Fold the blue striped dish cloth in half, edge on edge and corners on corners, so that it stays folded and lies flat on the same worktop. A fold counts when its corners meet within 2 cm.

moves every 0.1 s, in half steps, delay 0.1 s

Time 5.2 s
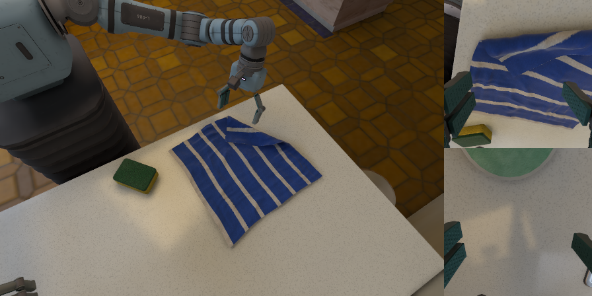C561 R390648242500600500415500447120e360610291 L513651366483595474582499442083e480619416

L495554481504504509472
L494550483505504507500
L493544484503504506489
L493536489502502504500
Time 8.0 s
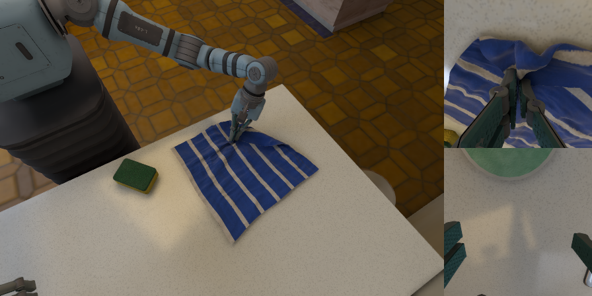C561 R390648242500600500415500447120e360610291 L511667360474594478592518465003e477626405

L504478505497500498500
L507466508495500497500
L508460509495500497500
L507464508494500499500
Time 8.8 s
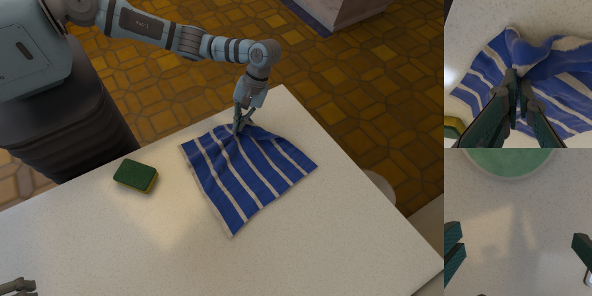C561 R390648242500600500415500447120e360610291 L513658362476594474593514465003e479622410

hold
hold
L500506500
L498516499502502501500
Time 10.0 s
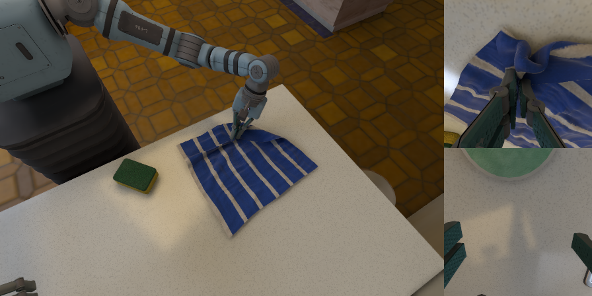C561 R390648242500600500415500447120e360610291 L512667361473594478590516459010e478625405

L499500502498510496500
L499500502498514496519
L499502502496518495500
L499502502493522496513
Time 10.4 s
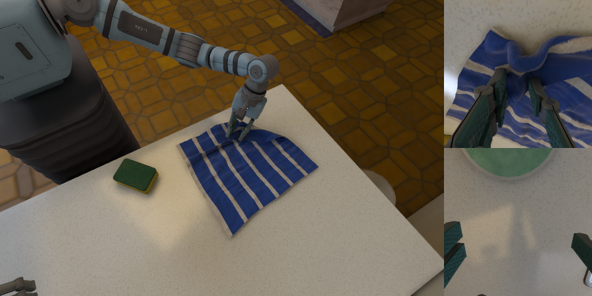C561 R390648242500600500415500447120e360610291 L512667361474594478587513452030e478625406

L499502502493520496500
L498502499495518497512
L498502499498514496500
L498502499498512496500
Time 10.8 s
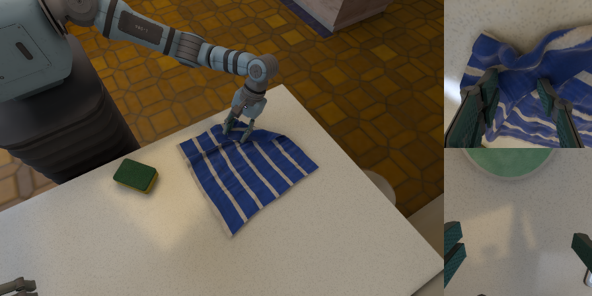C561 R390648242500600500415500447120e360610291 L512667362474594478580508440050e478626407

hold
hold
L500492500
L498480499499500502503
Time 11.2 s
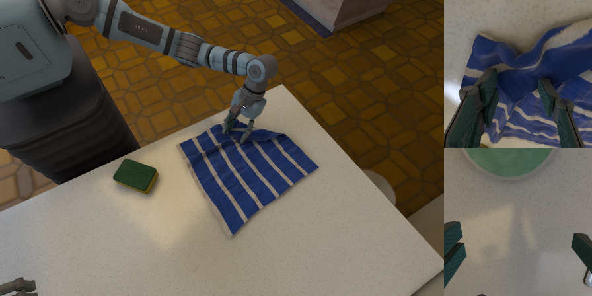C561 R390648242500600500415500448120e360610291 L511667362474594478578507437050e478626407

L493466496498500499500
L486456492495498497507
L477450487491498495500
L471448486489498496500
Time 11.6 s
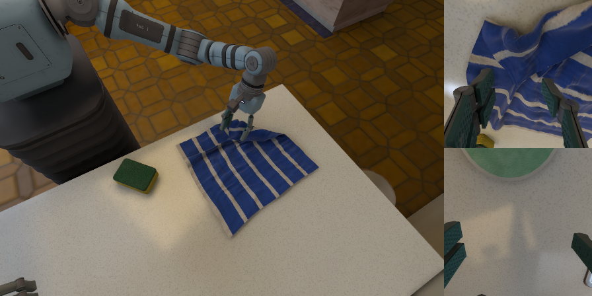C561 R390649242500600500415500448120e360610291 L510660360476594476578504438057e478624408

L473456487490498497503
L479468488494498499500
L488484493
L497494498
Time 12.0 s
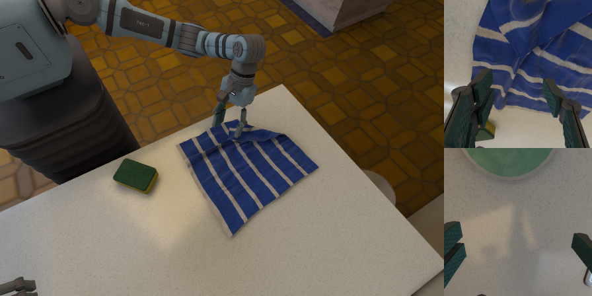C561 R390648242500600500415500447120e360610291 L505652358480593471579498439060e479623414

hold
L500500500497500501500
hold
hold
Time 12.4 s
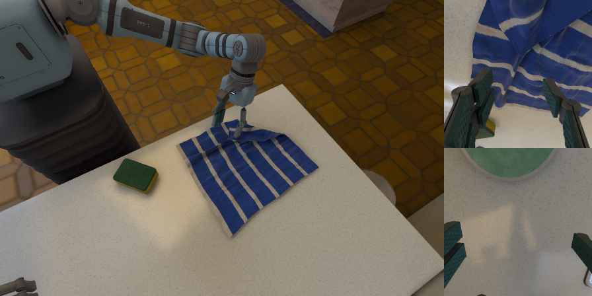C561 R390649242500600500415500447120e360610291 L505652358479593470579498439060e479623414

hold
hold
L497504501502506497493
L492510502505512491482
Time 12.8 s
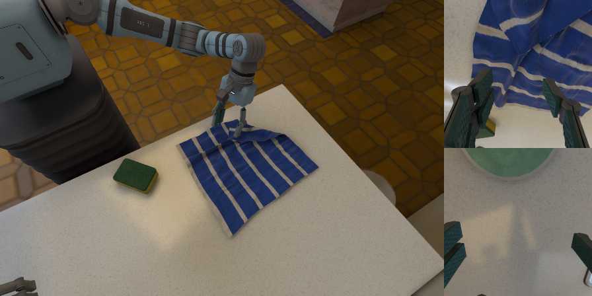C561 R390648242500600500415500447120e360610291 L505652358479593470578498438059e479623415

L485516503508520486500
L482520503508524482484
L481522505508526482500
L481520505505524482486
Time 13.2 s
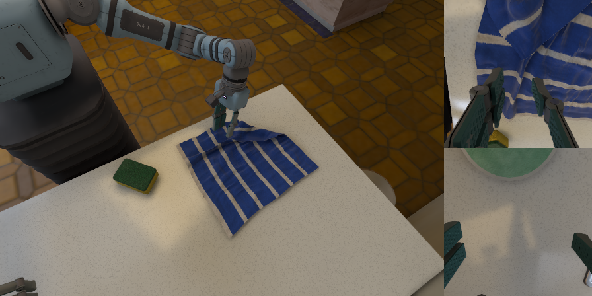C561 R390648242500600500415500448120e360610291 L502655358486596477569493428032e477625414

L481520505502524480500
L481522505499526481486
L483522506504526481500
L484522504505524482488
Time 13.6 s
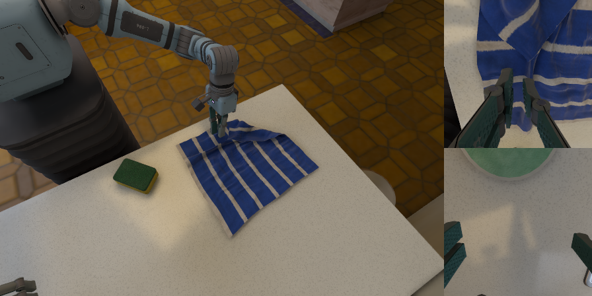C561 R390648242500600500415500447120e360610291 L498661359497598481551485415010e475629419

L485522503507522483500
L486522504508518486500
L490524501505512491500
L495526501503506495500
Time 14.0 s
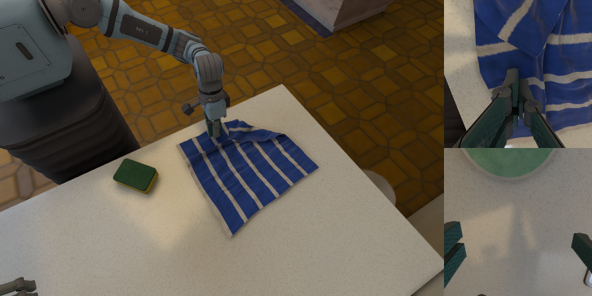C561 R390648242500600500415500447120e360610291 L495665360505599486538485409000e472633419

L498524499505502499500
L500516500511500501500
L496508502509500500500
L493502508
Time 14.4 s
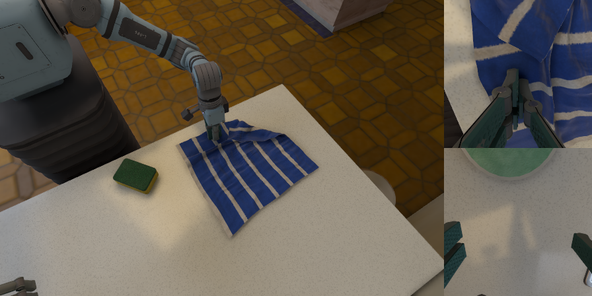C561 R390648242500600500415500447120e360610291 L495669360505599491537489408000e469637415

L490502513
L487502518
L486502520
L488502521
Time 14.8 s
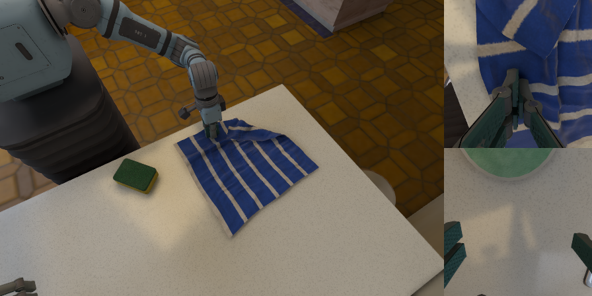C561 R390648242500600500415500447120e360610291 L492669363506599491537489408000e470636420

L488502521
L486502520
L488502516
L491500511501500503510
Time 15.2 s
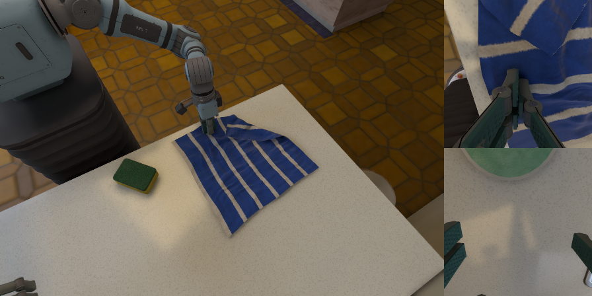C561 R390648242500600500415500447120e360610291 L490669367506599491537489408000e471632426

L496490507501500503507
L501478503500500500512
L503466499501504498500
L507462499502508497516
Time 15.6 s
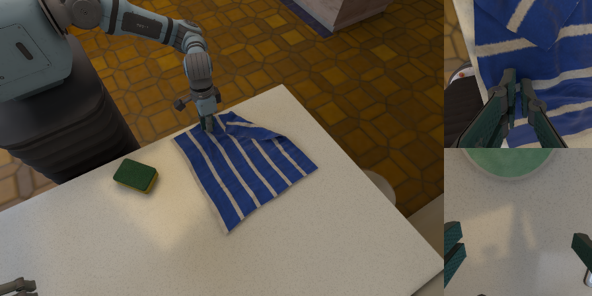C561 R390648242500600500415500447120e360610291 L490665367506599491536490407012e472629427

L513468498501516494500
L517476498500522491512
L520480497501526489500
L522482498502528488512
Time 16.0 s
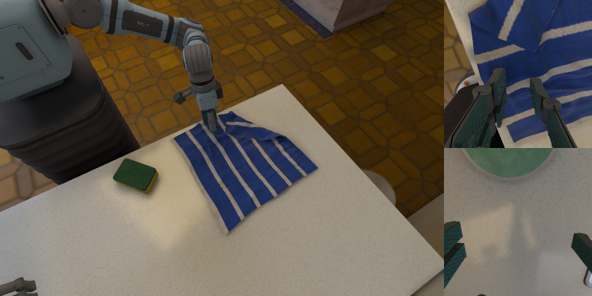C561 R390648242500600500415500447120e360610291 L492660367510599491524489404032e474627426

L524484498502528488500
L524484498502528488511
L523482497502528488500
L520484497502526488507
